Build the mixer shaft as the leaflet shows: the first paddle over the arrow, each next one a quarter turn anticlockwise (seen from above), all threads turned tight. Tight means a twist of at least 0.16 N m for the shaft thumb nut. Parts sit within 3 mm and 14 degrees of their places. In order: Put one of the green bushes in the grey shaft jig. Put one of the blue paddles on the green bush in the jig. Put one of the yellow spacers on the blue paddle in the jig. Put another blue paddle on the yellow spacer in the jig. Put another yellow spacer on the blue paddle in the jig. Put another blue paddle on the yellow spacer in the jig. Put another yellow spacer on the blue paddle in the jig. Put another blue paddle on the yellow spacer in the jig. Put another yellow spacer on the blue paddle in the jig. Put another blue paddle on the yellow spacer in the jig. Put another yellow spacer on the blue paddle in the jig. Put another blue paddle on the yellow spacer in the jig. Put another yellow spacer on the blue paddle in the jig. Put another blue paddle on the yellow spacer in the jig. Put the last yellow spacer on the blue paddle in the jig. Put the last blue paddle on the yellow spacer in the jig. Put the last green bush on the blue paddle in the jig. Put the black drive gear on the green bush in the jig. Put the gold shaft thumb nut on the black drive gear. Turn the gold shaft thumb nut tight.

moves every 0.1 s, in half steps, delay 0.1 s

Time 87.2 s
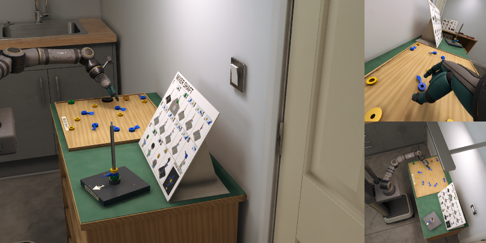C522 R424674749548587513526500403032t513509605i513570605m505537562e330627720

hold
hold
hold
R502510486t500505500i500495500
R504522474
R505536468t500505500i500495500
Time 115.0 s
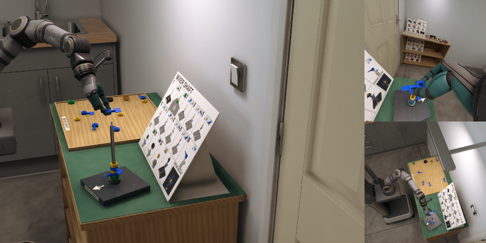C522 R439628587549587496491500400011t514521605i513553606m506536558e361589671

R520506463500486500500
R524512451500482500500
R523516453500484498500
R515526468
R509536483500494498500
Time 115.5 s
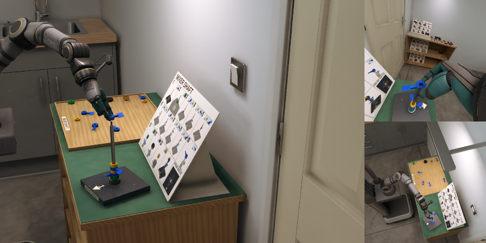C522 R443630580550587500500500400011t514521605i513553606m506536558e362589664

R503548494
R502560500
R500580500
R500602500
R500618500
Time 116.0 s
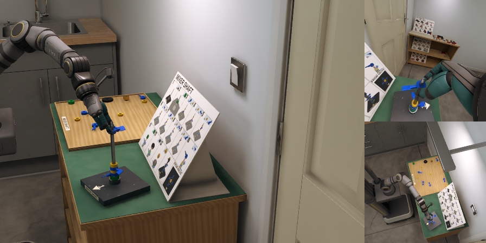C522 R444641579550586501502500400011t514521605i513553606m506536558e364591662

R500622500
R500606500
R500582500
R500550500
hold
